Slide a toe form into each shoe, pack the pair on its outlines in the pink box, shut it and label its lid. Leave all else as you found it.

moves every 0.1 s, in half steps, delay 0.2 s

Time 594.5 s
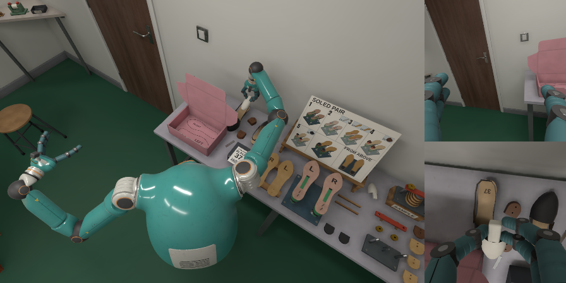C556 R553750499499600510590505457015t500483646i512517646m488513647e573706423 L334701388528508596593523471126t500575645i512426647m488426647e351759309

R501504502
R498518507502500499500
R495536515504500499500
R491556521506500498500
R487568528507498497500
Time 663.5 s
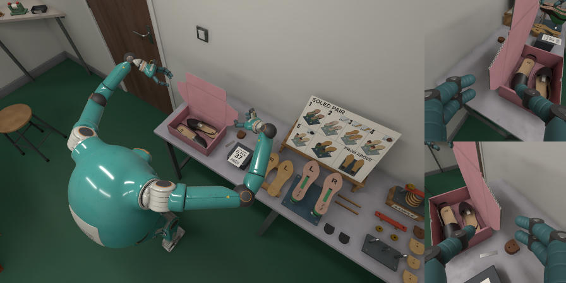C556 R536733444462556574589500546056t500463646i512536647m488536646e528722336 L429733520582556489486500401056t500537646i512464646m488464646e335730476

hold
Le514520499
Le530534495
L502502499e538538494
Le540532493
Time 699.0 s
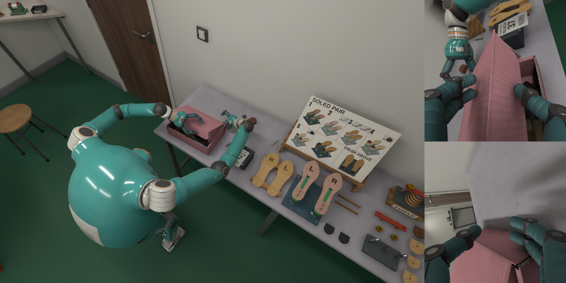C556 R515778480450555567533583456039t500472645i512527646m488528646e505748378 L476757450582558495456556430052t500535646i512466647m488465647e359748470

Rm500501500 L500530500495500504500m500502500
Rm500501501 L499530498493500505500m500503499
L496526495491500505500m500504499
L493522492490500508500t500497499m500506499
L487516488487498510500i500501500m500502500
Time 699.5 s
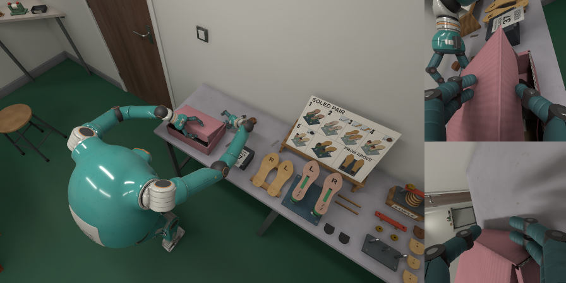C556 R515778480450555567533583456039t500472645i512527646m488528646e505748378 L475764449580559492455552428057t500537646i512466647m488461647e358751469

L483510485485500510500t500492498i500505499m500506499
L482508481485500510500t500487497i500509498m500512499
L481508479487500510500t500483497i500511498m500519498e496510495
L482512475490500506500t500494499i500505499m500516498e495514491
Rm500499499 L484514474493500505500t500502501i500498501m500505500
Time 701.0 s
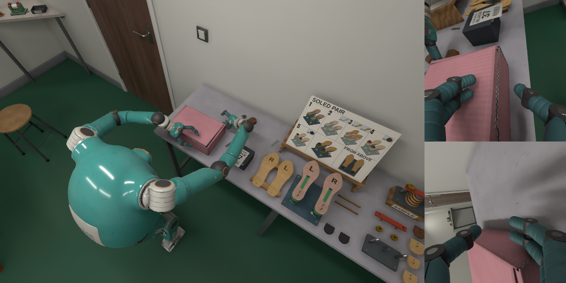C556 R515778480451555567533583456039t500472645i512527646m488528646e505748377 L467773439575564484451539422056t500536646i512465646m488461647e354756466

L500508500m500509499
L500510500m500508499
L500512500
Rm500500501 L499512498
L499514498
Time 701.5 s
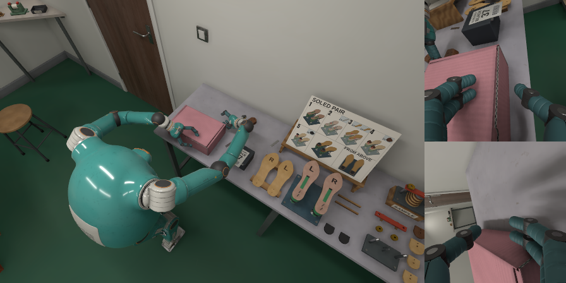C556 R515778480451555567533583456039t500472645i512527646m488528646e505748377 L468774439575564484451539422054t500536646i512465646m488465647e354756466

L500514500
L500516500
L500512500
L500516500m500504500
L500500500
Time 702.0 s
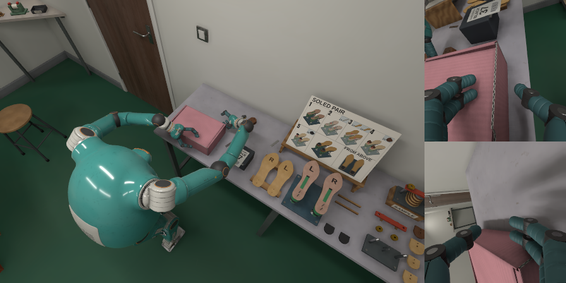C556 R515778480451555567533583455039t500472645i512527646m488528647e505748377 L467776439576564484451539422053t500536646i512465646m488467646e353758465

Rm500500499 L501498502499500503500m500504500
hold
hold
Lm500502500
Lm500501500
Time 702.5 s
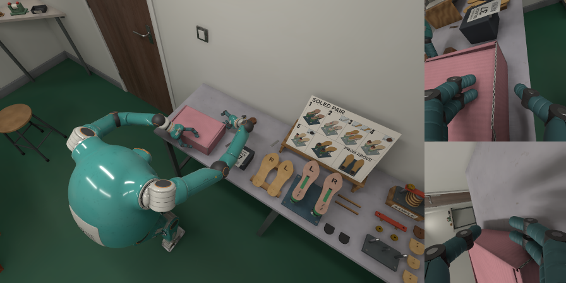C556 R515778480450555567533583455039t500472645i512527646m488528647e505748377 L467776439575564484451539422053t500536646i512465646m488467646e353758465

R506496498 L500496500
R517486494 L500486500
R531472486 L500472500m500499500
R544462481 L500458500m500497500
R555452476500502500500 L500450500
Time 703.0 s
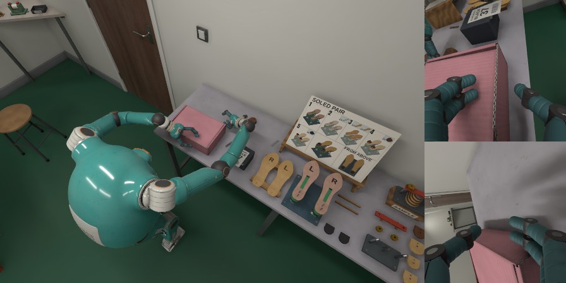C556 R517776479451555567533583455039t500472645i512527646m488528646e506747377 L467774439575564484451539422052t500536646i512465646m488468646e353757465

R558448471497504499500 L502448499
R559446464495512498500 L493452505496498501500
R554446451491526499500 L476460516493492503500
R549448438489538498500 L461468528488486502500
R533456425489542498500e530532400 L451480534486482501500
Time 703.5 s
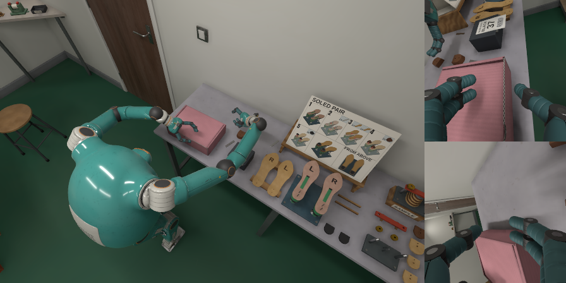C556 R532763472456558569530582451039t500472645i512527646m488528646e512739374 L466761440575564484452537421054t500536646i512465646m488465646e356751469

R519466416489542500500e522530397 L444488539486482501500
R504476404491544499500e517530384 L440492540486482501500
R491482394493546498500e510524376 L439492543486484501500
R477494386496546500500e500524371 L437496544486484503500
R469500386497546499500e490520375 L436494546486484503500
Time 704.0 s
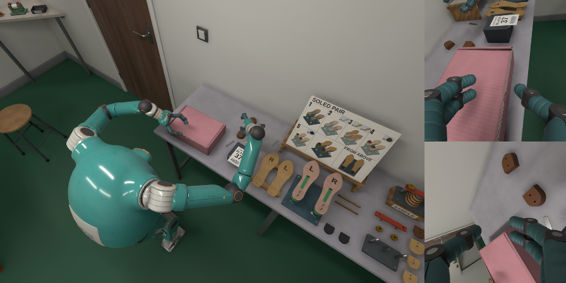C556 R540753449487565575509576435039t500472645i512527646m488528646e520746347 L452757450577563488465525410054t500536646i512465646m488465646e341748470

R462512384497548499500e477524380 L433498548486482501500
R457516388500550500500e464528392 L433496548486482501500e424490480
R453522390504546499500e455532400 L434496547484482502500
R452532392504538499500e443538404 L435502549481480501500
R458534407502526499500 L443502541483480500500
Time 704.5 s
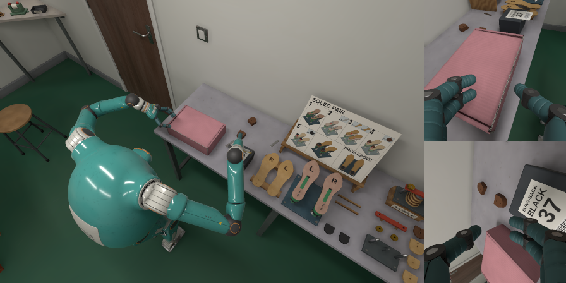C556 R532755418522565572481576437039t500472645i512527646m488528646e516752314 L434755462577563492480512403054t500536646i512465646m488465646e321745467

R468534433 L455500533487482501500
R483528462 L472502522490488502500
R494514485
hold
hold
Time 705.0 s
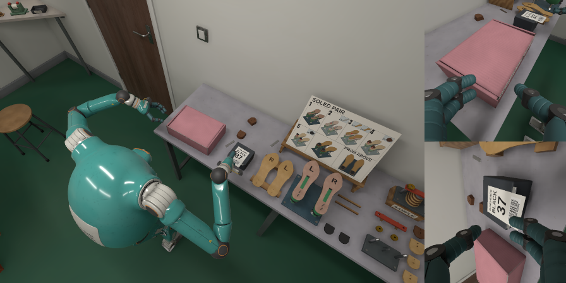C556 R524762399533564569473577442039t500472645i512527646m488528646e503760294 L421755471578562495495499400054t500536646i512465646m488465646e306742461

R498504501
R498516501500502500500
R499530503
R500542506499504503500
R504548509
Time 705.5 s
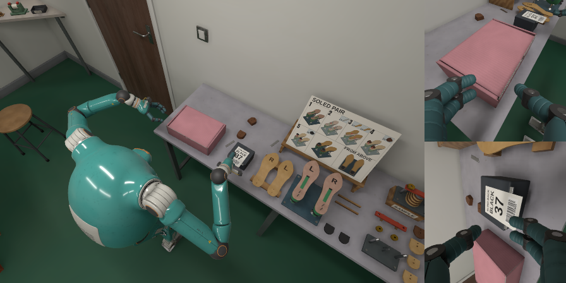C556 R524765400534564569472577442039t500472645i512527646m488528646e502761293 L422755471578563495494499400054t500536646i512465646m488465646e306741461

R507548512
R509542512
R512532515
R513522516
R513512516
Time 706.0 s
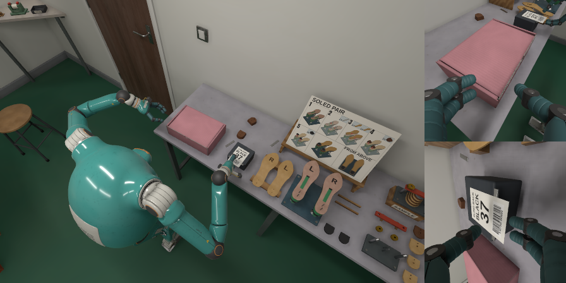C556 R525776402534565568471576442039t500472645i512527646m488528646e498766294 L422755471578563495494499400054t500536646i512465646m488465646e306741461

R509508512
R505504507
hold
hold
hold
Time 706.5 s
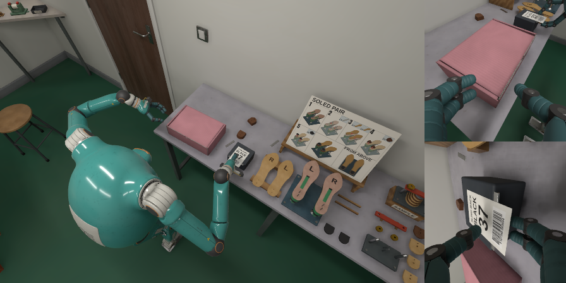C556 R527779406534565568471576442039t500472645i512527646m488528646e498767297 L422755471578563495494499400054t500536646i512465646m488465646e306741461

Rt500505502i500495501m500495501
Rt500511499
Rt500512498i500495501m500495501
Rt500513497i500494501m500494501
Rt500511497i500493500m500493500
Rt500511497i500493499m500493499
Rt500510497i500493499m500493499
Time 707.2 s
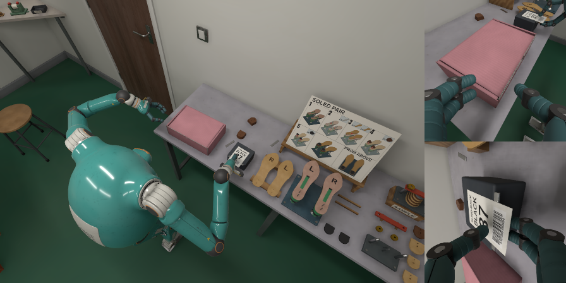C556 R527779406534565568471576442021t500484644i512522648m488523648e498767297 L422755471578563495494499400054t500536646i512465646m488465646e306741461

Rt500510497m500495499
Rt500509497
hold
Rt500507499m500498500
Rt500507499i500498499m500497500
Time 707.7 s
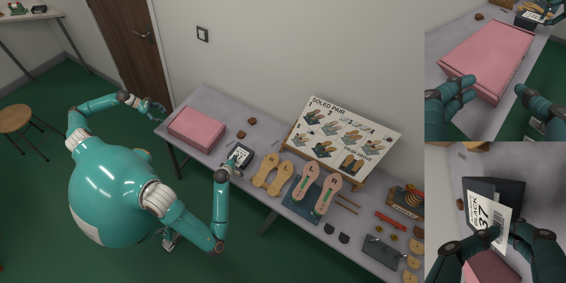C556 R527779406534565568471576442000t500499640i512514647m488514647e498767297 L422755471578563495494499400054t500536646i512465646m488465646e306741461

Ri500496498m500496499
R499500498t500507498i500495497m500494498
R499496498t500505497i500493497m500492497
R500490500t500504497i500492497m500491497
R500482500
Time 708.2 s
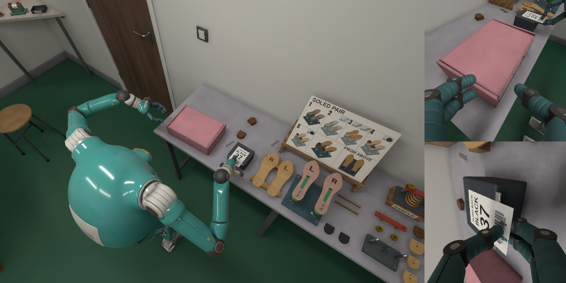C556 R527778406534565568471576442000t500502641i512515647m488515648e498767297 L422756471578563495494499400054t500536646i512465646m488465646e306741461

R503476501
R503474503
R504472505
R505470507
R505468507
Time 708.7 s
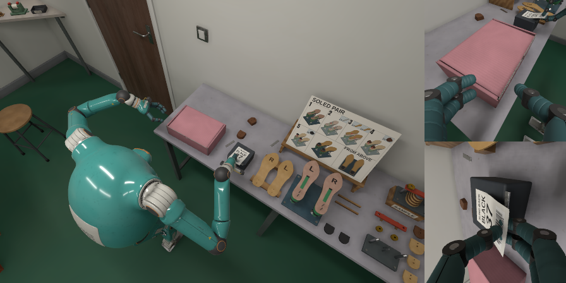C556 R528774406534565568471576442000t500501641i512514647m488513647e501765298 L422755471578563495494499400054t500536646i512465646m488465646e306741461

R505464507
R505462507
R505460507
R504466505
R503474503
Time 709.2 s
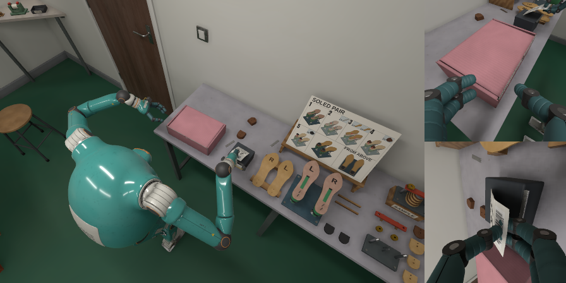C556 R529765408534565568471576442000t500501641i512514647m488513647e506762302 L422755471578563495494499400054t500536646i512465646m488465646e306741461

R501488502
hold
hold
R500482500
R498462501
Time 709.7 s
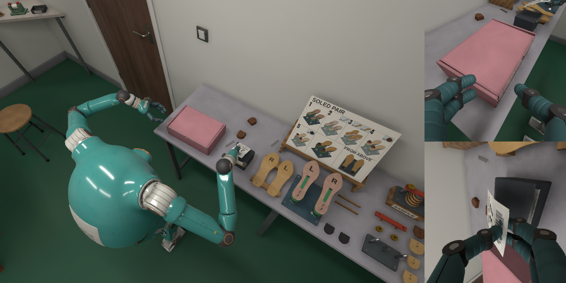C556 R530759409534565568471576442000t500501641i512514647m488513647e509759305 L422755471578563495494499400054t500536646i512465646m488465646e306741461

R491432505500498500500
R483410511
R467406521501496502500
R453414533
R440426545501496502500
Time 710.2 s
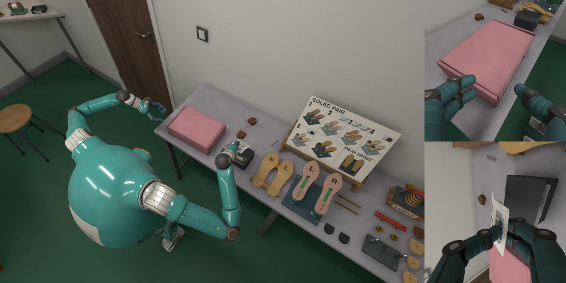C556 R528746410534565568471576442000t500501641i512514647m488513647e516752310 L422755471578563495494499400054t500536646i512465646m488465646e306741461

R432438552501496502500
R424454559501494502500
R419464563503494501500e515446595
R416474567503496501500e511438588
R416484567503496501500e501444592
